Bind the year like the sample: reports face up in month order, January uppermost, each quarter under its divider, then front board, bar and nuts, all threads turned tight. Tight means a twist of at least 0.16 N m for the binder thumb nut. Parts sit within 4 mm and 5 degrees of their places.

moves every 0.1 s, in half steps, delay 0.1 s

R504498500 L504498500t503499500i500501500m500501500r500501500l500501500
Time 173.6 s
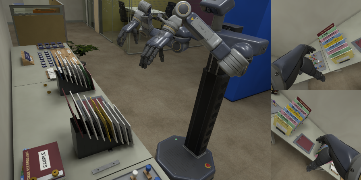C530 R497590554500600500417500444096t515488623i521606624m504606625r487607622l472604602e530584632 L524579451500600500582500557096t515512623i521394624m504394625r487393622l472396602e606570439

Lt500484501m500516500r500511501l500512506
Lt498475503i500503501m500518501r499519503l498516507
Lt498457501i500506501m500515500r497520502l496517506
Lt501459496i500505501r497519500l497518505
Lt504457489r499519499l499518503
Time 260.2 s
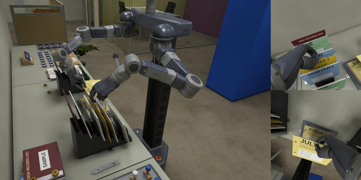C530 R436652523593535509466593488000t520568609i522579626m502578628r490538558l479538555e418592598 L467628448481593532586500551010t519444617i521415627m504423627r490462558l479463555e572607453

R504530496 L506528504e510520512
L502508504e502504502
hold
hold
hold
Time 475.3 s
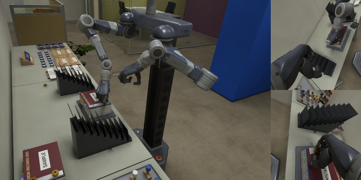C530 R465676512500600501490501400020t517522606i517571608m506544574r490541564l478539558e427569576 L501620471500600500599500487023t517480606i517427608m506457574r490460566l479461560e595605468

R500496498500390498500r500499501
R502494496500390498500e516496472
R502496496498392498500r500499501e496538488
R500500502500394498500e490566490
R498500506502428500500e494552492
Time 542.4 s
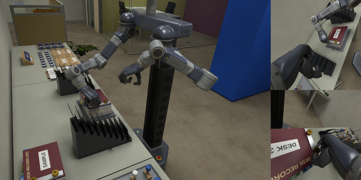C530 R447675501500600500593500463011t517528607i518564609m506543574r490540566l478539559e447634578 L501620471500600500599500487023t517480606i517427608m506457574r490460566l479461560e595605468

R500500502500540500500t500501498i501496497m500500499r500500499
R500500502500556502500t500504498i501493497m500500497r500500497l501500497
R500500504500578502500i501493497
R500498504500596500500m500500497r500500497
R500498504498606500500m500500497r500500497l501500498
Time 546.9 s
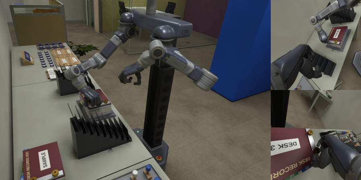C530 R447675501500600500596500470019t517523606i517571607m506543574r490540566l478540559e446632577 L501620471500600500599500487023t517480606i517427608m506457574r490460566l479461560e595605468

R500500500500504500500t501505500i501495500
R500498502500508500500
R502498504500512500500i500495500
R502498504498514500500t500502500i500495500
R500498502498518500500t499497500i500495500e498510518
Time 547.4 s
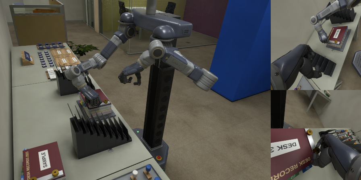C530 R447675501500600500594500465012t518527606i518566607m506543574r490540566l478540559e446633578 L501620471500600500599500487023t517480606i517427608m506457574r490460566l479461560e595605468

R500500502500526500500i500495500
R500500502500542500500t500501499i500499499
R498500502500560500500t501505499i501497498m500500498r500500497l500500498
R498500504500584500500t501506498i501496497m500500497
R500500504500600502500m500500497r500500497l501500497
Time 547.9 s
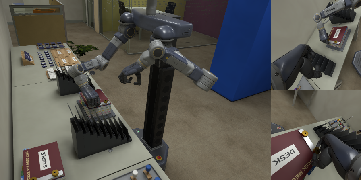C530 R447676501500600500581500441012t517526606i518563608m506543574r490540566l478540559e449640586 L501620471500600500599500487023t517480606i517427608m506457574r490460566l479461560e595605468

R500498504500608500500t501505499i501493498m500500497r500500497l501501498
R500498502500610500500t500505499m500500497r500500497l501501498
R500500502500610500500i501492497m500500497r500500497l500500498
R502500504500610500500t500505498m500500497r500500497l500500498
R502500504500608500500m500500497l500500498
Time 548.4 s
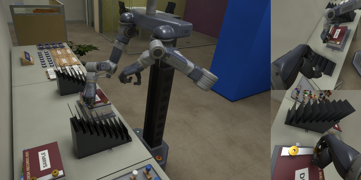C530 R447675501500600500487500401009t517529607i518563608m506544568r490540561l479540555e466652597 L501620471500600500599500487023t517480606i517427608m506457574r490460566l479461560e595605468

R500500502502606502500i501493497m500500497r500501497l500501498
R500500502502606502500
R500500502502608502500m500501498l500501498
R500500502502610500500
R500500502502612500500m500501498r499501499
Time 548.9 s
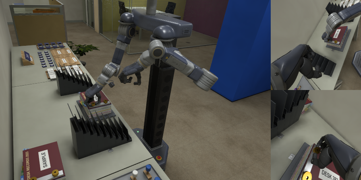C530 R447676502500600500409500459009t517529607i518563608m507544564r490541557l478541552e471651587 L501620471500600500599500487023t517480606i517427608m506457574r490460566l479461560e594605468

R500500502502612502500
R502500502502606500500
R502498502502568500500r500502499
R502498504502526500500
L500498504
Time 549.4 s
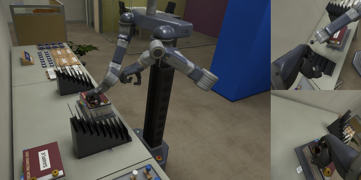C530 R447676502500600499410500544010t517529607i518563608m507545562r490542556l478542551e474641566 L501620471500600500599500487023t517480606i517427608m506457574r490460566l479461560e594605467

hold
R500500502502498498500t500504498i501494498
R500500502502490498500t500502499i500498499
R500500502502476498500t500499500i500501500e488508516
R500500502500450498500t500498500i500502500
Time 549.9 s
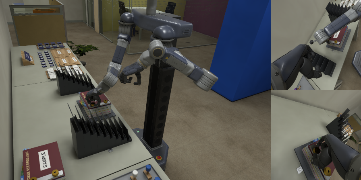C530 R447676502500600500411500546010t517529607i518563608m507545562r490543556l478542551e474641566 L501620471500600500599500487023t517480606i517427608m506457574r490460566l479461560e594605467

R498500504500426500500t499496501i500503500
R500500504500406500500t499495501i500504499
R502500504500396498500t499494500i499506500m500499505r500499502l500499501
R502500502500392500500t499495499i499504500m500498507r500498506l501498505
R500498500498390500500t500499499m500498508r500498504l500499504
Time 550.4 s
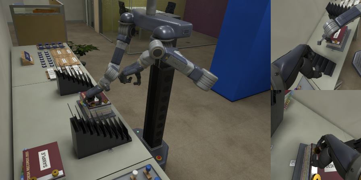C530 R447676502500600500401500486017t517524608i517568608m507545562r490543556l478542551e470650583 L501620471500600500599500487023t517480606i517427608m506457574r490460566l479461560e594605467

R500498500498392500500m500500506r500497504l500499503
R500500502500394500500t501502500m500501505r500499505l501498503
R500500502500394500500e470492524
R500498500498392498500l501499502
R500500502500390498500r500500502l500500501
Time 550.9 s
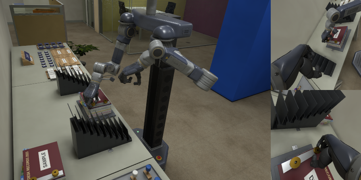C530 R447676502500600501460501408020t517522607i517571608m507543573r490540563l479539557e468653597 L501620471500600500599500487023t517480606i517427608m506457574r490460566l479461560e594605468

R500500502500390498500l500501501
R500498502500390498500r500500501
R502498502500390498500l500501501
R502498502500390498500
R502496502500392498500
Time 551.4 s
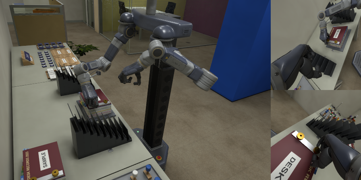C530 R447676501499600500559501419019t517523607i517571608m506544574r490540566l479539559e451642589 L501620471500600500599500487023t517480606i517427608m506457574r490460566l479461560e595605468

R502494502498426498500
hold
R500500504500496500500
R500498504
Rt500503500i500497500
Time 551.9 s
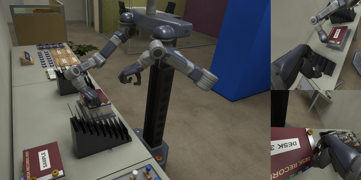C530 R447676501500600500595500470019t517523607i517571608m506544574r490540566l478539559e445631577 L501620471500600500599500487023t517480606i517427608m506457574r490460566l479461560e595605468

R500500502500504500500t500505500i500495500
R500500502500508500500
R500500502500510502500i500495500
R502498502500512502500t500502500i500495500
R502498504500518500500i500497500
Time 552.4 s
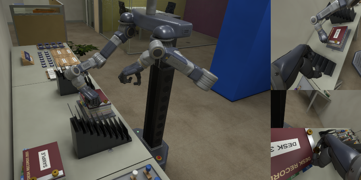C530 R447676501500600500594500466012t517527607i517566608m507544574r490540566l478539559e445632578 L501620471500600500599500487023t517480606i517427608m506457574r490460566l479461560e595605468

R500500504498526500500t500499499i500499499
R498500502498540500500t501501498i501497498m500500499r500500499
R500500502500554500500t501504498i501494497m500500497r500500497l501500497
R498498504500572500500t501506498i501493497
R498498504500584500500t501504499i501495498m500500497r500500497
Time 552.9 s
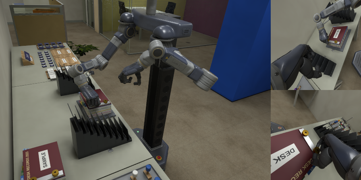C530 R447676501500600500582500442011t517527606i518564608m507544573r490540566l478539559e448639585 L501620471500600500599500487023t517480606i517427608m506457574r490460566l479461560e595605468

R500498504500590500500t501505499i501493498m500500497r500500497l501500498
R500498504500592500500t500506498i501492497m500500497r500500497l501501498
R500500504500592500500m500500497r500500497l500500498
R502500504500592500500m500500497r500500497l500500498
R502500504500594500500m500500497l500500498
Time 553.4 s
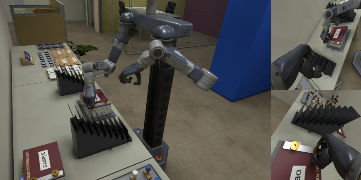C530 R447676501500600500506500400009t517529606i518563608m507544568r490540560l479540554e463651597 L501620471500600500599500487023t517480606i517427608m506457574r490460566l479461560e595605468

R500500504502594502500
R500500504502592502500t501505498m500500497r500501498l500501498
R502500504500590500500
R500498502500562502500
R500498502500524502500m500501499r499501499l500501499
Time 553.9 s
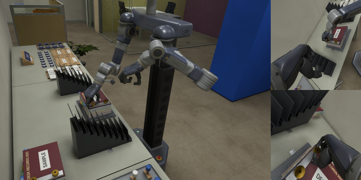C530 R447676502501600500427500431009t517529606i518564608m507544564r491540557l479540552e471653594 L501620471500600500599500487023t517480606i517427608m506457574r490460566l479461560e594605468

hold
R500498502500500500500
Rt500504498i501493497r500501500
R500498502500496500500t500502499i500497499
R500498502500490500500t500499500i500501500r500499500
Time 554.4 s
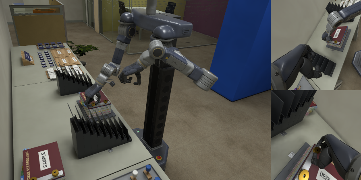C530 R447676502500600500420500440010t517529607i518563608m507545563r490541556l478541551e471653592 L501620471500600500599500487023t517480606i517427608m506457574r490460566l479461560e594605468

R500500502500482500500t500498500i500502500r500499500
R500500502500474500500t500497500i500503500e492502514
R500500502500460500500t499496500i499504500
R500498502500444498500t499494500i499505500m500499504r500500502l501498502
R500498502500430498500t499497500m500498507r500501505l501498505
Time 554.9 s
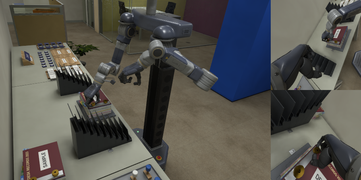C530 R446676502500600501440500420016t517525607i517568608m507545563r490541556l478541551e470653595 L501620471500600500599500487023t517480606i517427608m506457574r490460566l479461560e594605468

R500498502498418500500m500498508r500499505l500499504
R500500502498412500500m500500506l500499503
R500498500498412500500m500501505r500500502l500500502
R500498500498440500500r500500502
R500498502500476500500r500500502l500500502
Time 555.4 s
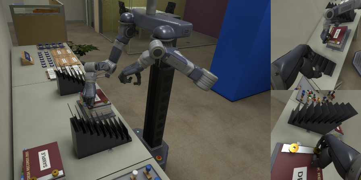C530 R446676501500600500511500401019t517523607i517571608m507543573r490540562l478539556e462651597 L501620471500600500599500487023t517480606i517427608m506457574r490460566l479461560e594605468

Rr500500502
Rr500500502l500500502
Rr500500502l501500502
hold
Rt501505500i501494500
R500500502500504500500
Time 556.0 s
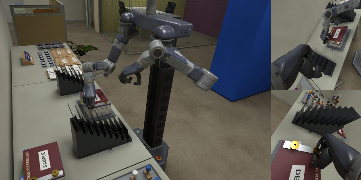C530 R446676501500600500516500401019t517523607i517571608m507544574r490540565l479539559e460650596 L501620471500600500599500487023t517480606i517427608m506457574r490460566l479461560e594605468

R502498502500510500500i501494500
R502498504498512500500t500502500i500494500
R502498504498516500500i501494500
R500500504500522500500t500499499i501498498
R500500504502534500500t500501498i501496497m500500498r500500498l500500499
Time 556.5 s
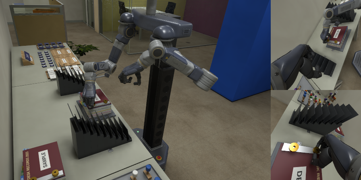C530 R446675501500600500507500400011t517527607i517564609m507544574r490540566l479539559e462651597 L501620471500600500599500487023t517480606i517427608m506457574r490460566l479461560e595605468

R500500506500558500500t501505497i501494496m500500497r500500497l500500497
R500498506500570500500m500500497l501500497
R502498506500558502500t501505499i501492497m500500497r500500497
R502498504500538502500m500500497r500500497l501501498
Rm500500497l500500498
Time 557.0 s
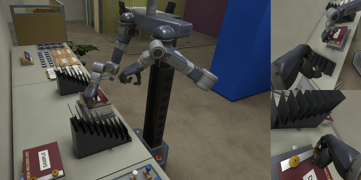C530 R447676502500600500460500409009t517529606i518563608m507544571r490540563l479539556e469653597 L501620471500600500599500487023t517480606i517427608m506457574r490460566l479461560e595605468

R500498504498504500500t502504498m500500497r500500497l500500498
Rm500500497l500500498
Rm500500497r500501497l500501498
hold
Rm500501497l500501498
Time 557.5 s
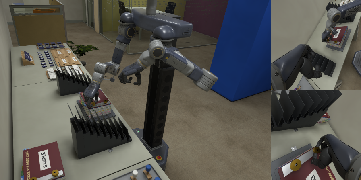C530 R447676502500600500453500412009t516529606i518563608m507544565r491540558l479540553e470654597 L501620471500600500599500487023t517480606i517427608m506457574r490460566l479461560e594605468

Rr499501499
hold
Rt503508496i502488494m500500501r499502499l500501500
Rt503514493i503482490
Rt504517491i504480488
Rt504518491i503479488m500500499
